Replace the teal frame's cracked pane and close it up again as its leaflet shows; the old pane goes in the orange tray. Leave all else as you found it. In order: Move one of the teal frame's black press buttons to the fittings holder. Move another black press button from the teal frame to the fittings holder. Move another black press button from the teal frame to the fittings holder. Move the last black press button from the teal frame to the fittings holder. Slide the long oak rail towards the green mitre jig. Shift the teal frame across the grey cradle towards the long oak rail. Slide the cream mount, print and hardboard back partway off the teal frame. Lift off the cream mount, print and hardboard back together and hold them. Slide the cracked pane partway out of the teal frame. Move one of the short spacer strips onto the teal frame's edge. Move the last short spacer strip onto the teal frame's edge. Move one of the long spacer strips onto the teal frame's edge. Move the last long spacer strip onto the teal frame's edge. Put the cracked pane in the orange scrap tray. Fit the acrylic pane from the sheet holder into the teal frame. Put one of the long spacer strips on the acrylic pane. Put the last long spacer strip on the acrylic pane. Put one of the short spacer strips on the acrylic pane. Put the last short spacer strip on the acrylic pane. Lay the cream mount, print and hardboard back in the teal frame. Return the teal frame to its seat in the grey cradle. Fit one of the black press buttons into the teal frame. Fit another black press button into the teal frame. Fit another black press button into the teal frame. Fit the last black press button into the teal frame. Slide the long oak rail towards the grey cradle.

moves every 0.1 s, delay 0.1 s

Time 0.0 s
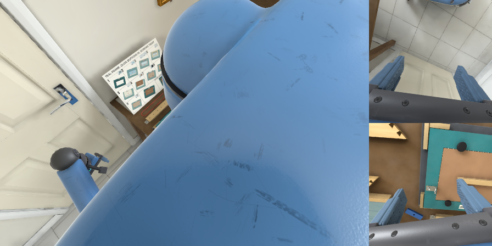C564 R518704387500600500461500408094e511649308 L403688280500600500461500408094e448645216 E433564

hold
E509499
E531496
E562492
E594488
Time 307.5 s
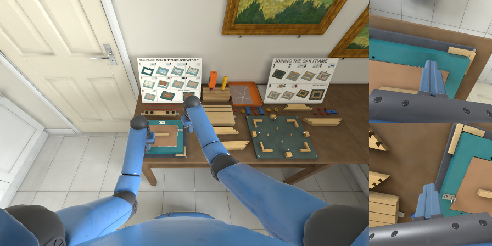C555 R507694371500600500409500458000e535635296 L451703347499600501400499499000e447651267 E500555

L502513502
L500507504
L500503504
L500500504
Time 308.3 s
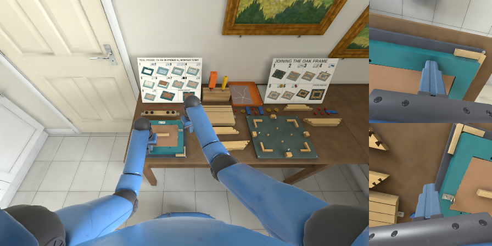C555 R507694371500600500410500457000e535635296 L452707349500600500400500499000e447650269 E500555

R500500500 L500486494
L496478493
L482476492
L467479491
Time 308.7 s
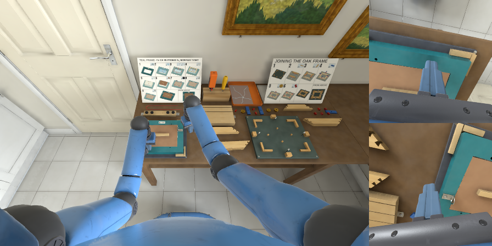C555 R507694371500600500410500457000e535635296 L448698346500600501400500499000e446651267 E500555

L463483491
L468487493
L482493496
hold
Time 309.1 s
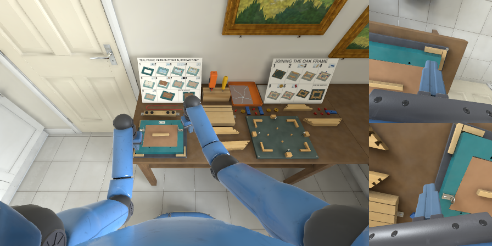C555 R507694371500600500410500457000e535635296 L436693343500600501400500499000e444651265 E500555

hold
hold
hold
B503502500
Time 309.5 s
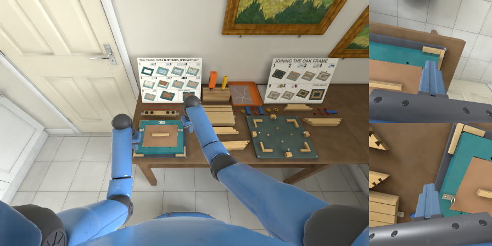C555 R507694371500600500410500457000e535635296 L435693343500600500400500499000e443651265 E500555

B507505500
B512508500
B517511500
B522514500
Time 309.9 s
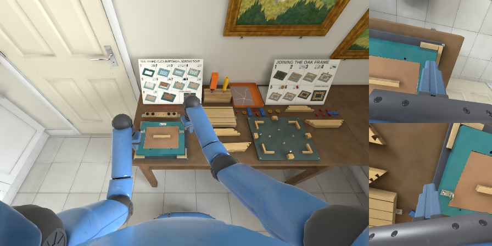C555 R507694372500600501410500457000e534635297 L435692344500600501400500499000e443651266 E500555

B525517500
B528519500
B530520500
B532521500
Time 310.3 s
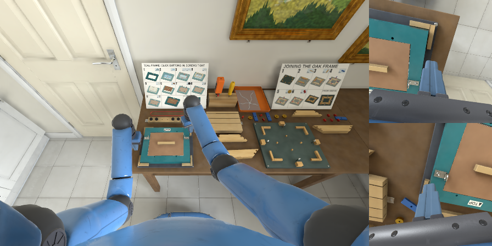C555 R507694371500600500410500457000e535635296 L435693343500600500400500499000e444651265 E500555

B533522500
B533522500
B533522500
B531521500
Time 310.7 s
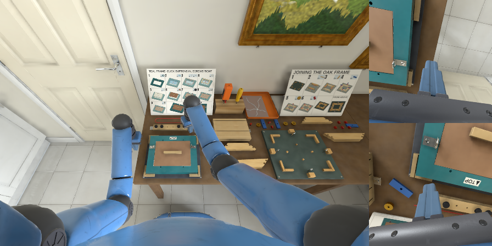C555 R507694371500600500410500457000e535635296 L435693343500600500400500499000e444651265 E500555

B529519500
L500499499 B526517500
B523515500
B519513500
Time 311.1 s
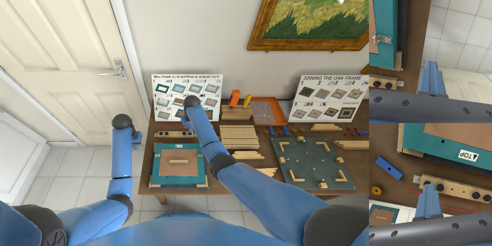C555 R507694371500600500410500457000e535635296 L435693343500600500400500499000e444651265 E500555

B514510500
B509507500
B505503500
hold
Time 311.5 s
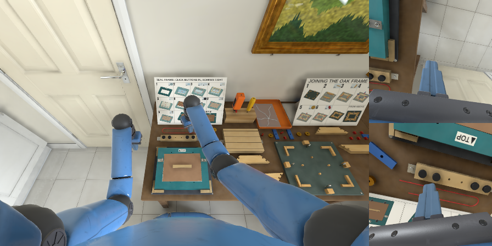C555 R508694371500600500410500457000e535635295 L436693343500600500400500499000e444651265 E500555

hold
hold
hold
hold
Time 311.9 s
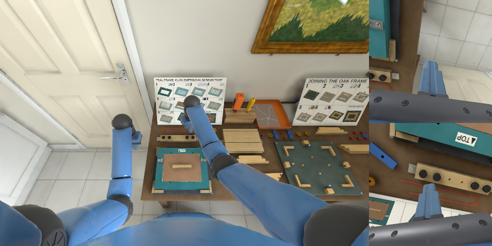C555 R507694371500600500410500457000e535635296 L435693343500600500400500499000e443651265 E500555

R502506500500489500531
R505512499500478500500
R507515498500475500500
R507514498500474500500
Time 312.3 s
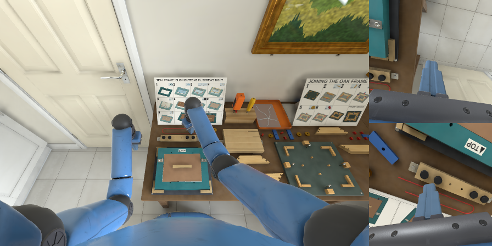C555 R509699371500600500424500435002e536635296 L435693343500600500400500499000e444651265 E500555

R506514499500474500500
R506514499500475500500
R506514499500475500500
R505513499500477499500
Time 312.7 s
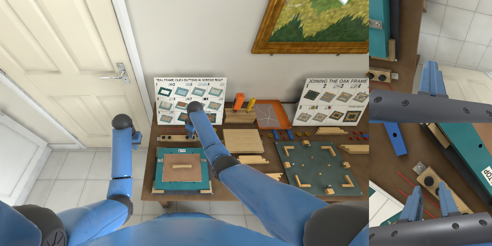C555 R512705371500600500455499411031e537636295 L435693343500600500400500499000e444651265 E500555

R503508499500486499500
hold
hold
hold
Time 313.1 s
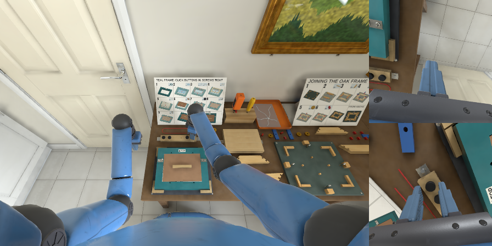C555 R513707370500600500467500406031e537636296 L435693343500600500400500499000e444651265 E500555

hold
R500499499
hold
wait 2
R500510500
